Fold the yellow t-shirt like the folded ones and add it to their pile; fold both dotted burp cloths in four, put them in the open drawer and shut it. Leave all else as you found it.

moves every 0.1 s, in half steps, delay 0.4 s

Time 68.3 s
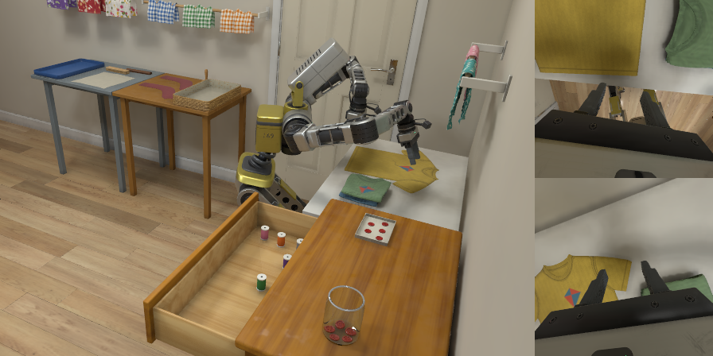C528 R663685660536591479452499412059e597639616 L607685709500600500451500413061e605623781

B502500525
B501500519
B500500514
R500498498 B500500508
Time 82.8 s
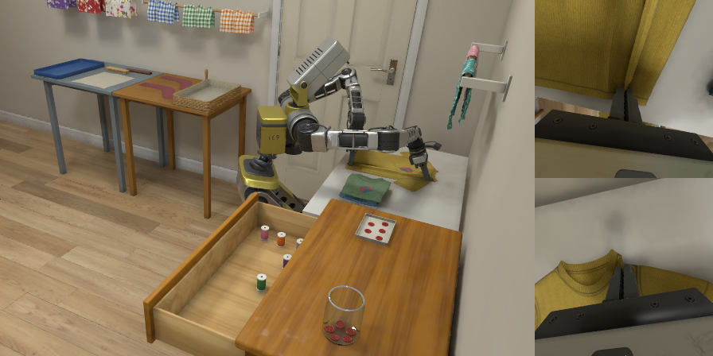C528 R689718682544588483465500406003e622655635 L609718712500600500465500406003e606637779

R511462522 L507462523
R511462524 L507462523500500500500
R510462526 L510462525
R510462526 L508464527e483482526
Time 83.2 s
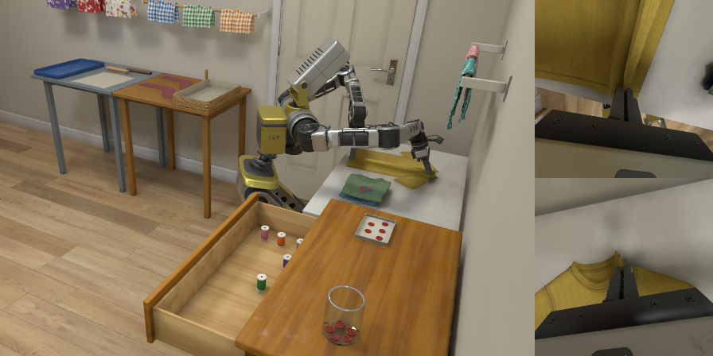C528 R690709685543589484465500406003e622652638 L610710715500600500465500406003e603633784

R512464528 L510466528
R512466528 L510466528
R510466528 L510466528
R510466528 L510466528
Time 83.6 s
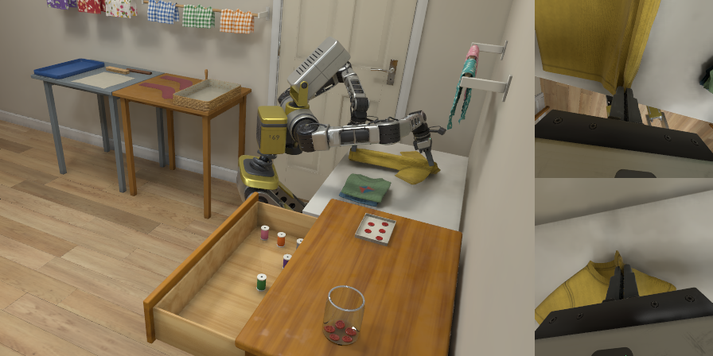C528 R692701690543589483465500406003e623649644 L612702720500600500465500406003e600631790

R510466528 L510466528
R513468530 L511468530
R513468530 L511468532
R511470530 L511468530
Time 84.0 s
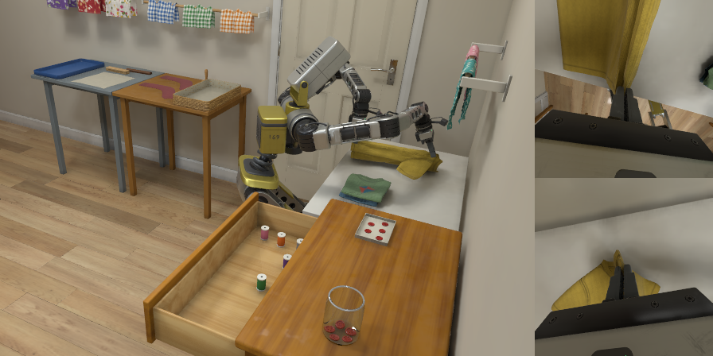C528 R694694696543589484465500406003e624646651 L614695726500600500465500406003e597629796

R510474528 L510472526
R510478525 L510478525
R508484519 L508484519
R505488513 L505490513e491494506
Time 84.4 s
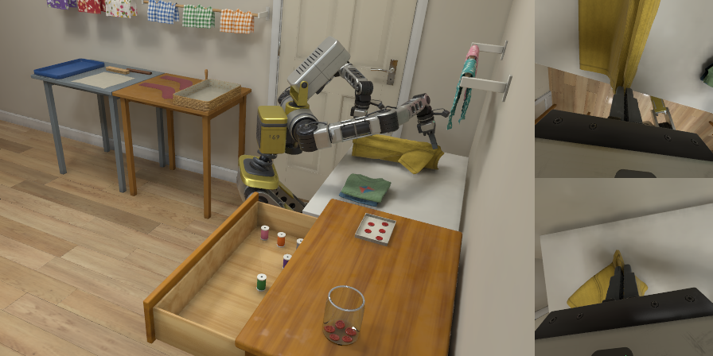C528 R697686703543589483465500406003e624644660 L617687733500600500465500406003e594628802

L502494508
hold
R502500500 L500500500
hold
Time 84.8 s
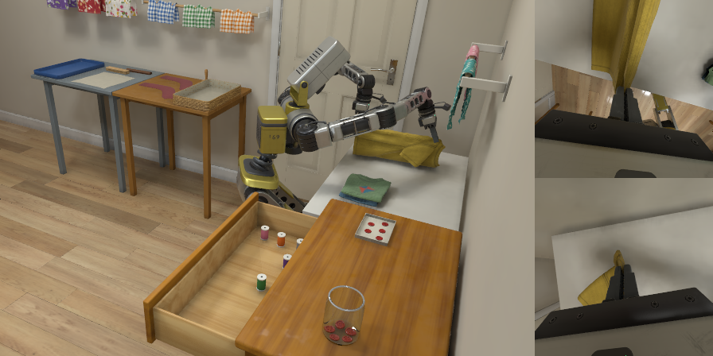C528 R699683707543589484465500406003e623644667 L619683737500600500465500406003e592627804

R500500500
hold
hold
hold
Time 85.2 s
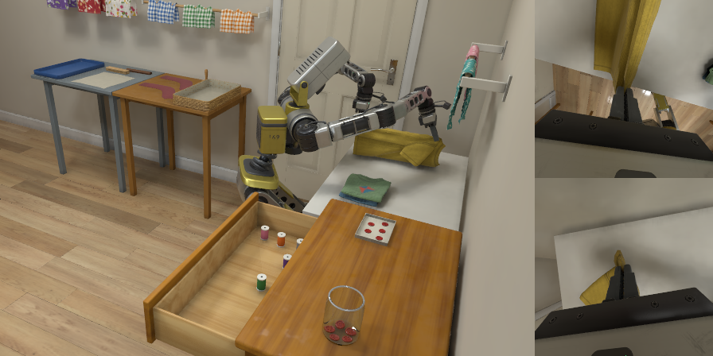C528 R699682708543589484465500406003e623644668 L619683738500600500465500406003e591627805

hold
hold
hold
hold
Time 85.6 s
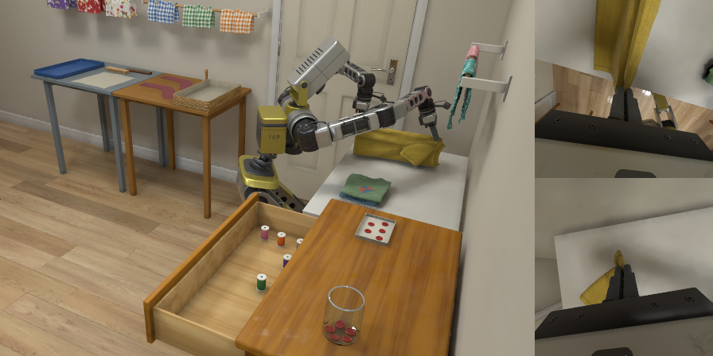C528 R699682708543589484465500406003e623644667 L619683738500600500465500406003e591627805

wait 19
L500500498
R498502492 L496504493
R495508485 L492510483
R490512475 L490514474
R489516470 L487518468
R489518468 L487522468
R487522470500498500500 L487524470
R488526472 L490526472
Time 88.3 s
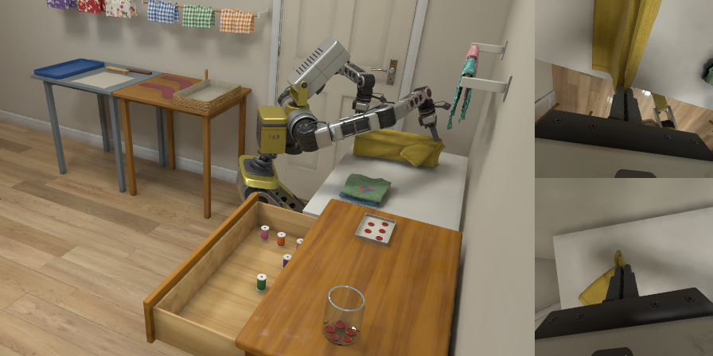C528 R698684705543589484465500406003e623644663 L618685735500600500465500406003e593627802

R490528472 L490528472
R490528472 L490528472
R490530472 L490528472e511500475
R490532472 L490530474e511500475
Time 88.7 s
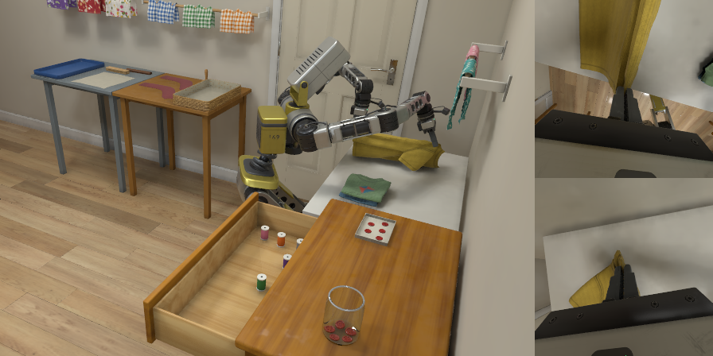C528 R695687699544588484465500406003e623644653 L615689729500600500465500406003e596628797

R492532473 L490530474
R492530473 L490530474
R490530474 L490530472
R488530472 L490528472
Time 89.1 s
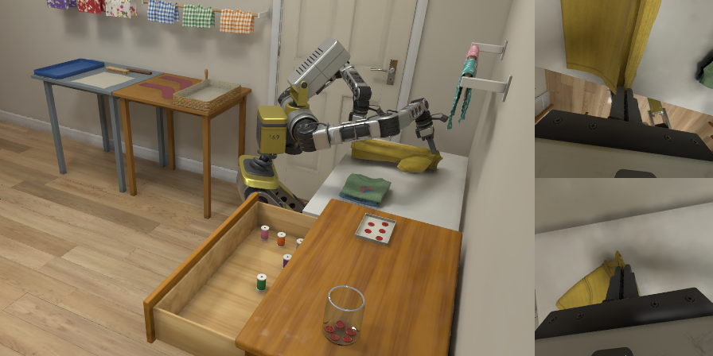C528 R693693693544588484465500406003e623647645 L613695723500600500465500406003e598628792

R490530472 L488528472
R490528472 L488528472
R490528472e490504472 L490528474
R489528470 L490528472
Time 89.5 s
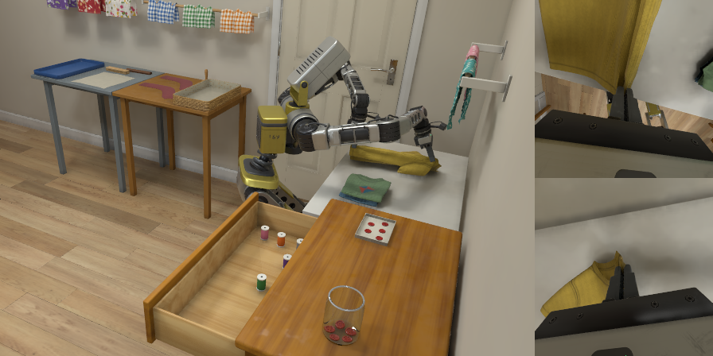C528 R691700687544588484466500406003e622649639 L611701717500600500465500406003e601630786

R490526472 L490528472
R490526472 L489528470
R489526470 L489526470e505506466
R489526468 L487524470e504506464
